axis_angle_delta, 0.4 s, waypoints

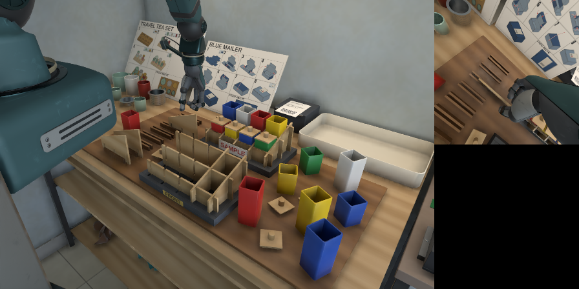R 577 34 118, -57 20 -80, 75 -27 -60, 9, tips 16 45 123, 22 68 98, 5 70 104. Base. Camera -184 -377 498, 80 32 -51, 37 -93 0

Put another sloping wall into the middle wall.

position: -0.1 0.1 -4.2; rotation: -0.87 -0.49 -0.03 0.1; gripper: 0.9; thumb: 0.0 0.0 0.0; index: 0.0 0.0 0.0; middle: 0.0 0.0 0.0
base: 0.0 0.0 0.0
